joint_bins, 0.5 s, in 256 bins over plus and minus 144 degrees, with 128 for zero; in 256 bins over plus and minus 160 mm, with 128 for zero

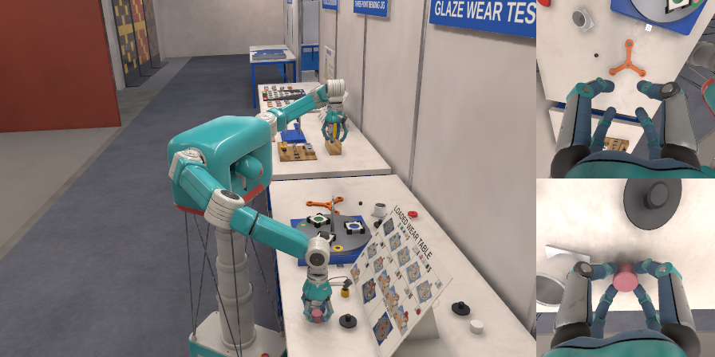R joints 76 51 -95 59 -77 66 -54, 568 -376 21, -1 -1 -100, -26 -97 1, 35, tips 0 -25 122, 24 0 122, 0 24 122, -24 0 122. L joints 80 85 -46 120 -65 107 -30, 346 329 334, 0 1 -100, 2 -100 -1, 46, tips 0 30 124, 29 0 123, 0 -29 123, -30 0 123. Torso joints 491. Base. Camera 978 -1339 897, -46 80 -38, 87 49 -4

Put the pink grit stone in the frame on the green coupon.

128 128 128 128 128 128 128 32 128 130 129 126 128 129 128 126 129 130 128 129 128 128 128 128 128 128 128 93 128 128 128 128 128 128 128 128 128 128 128 128 128 128 128 128
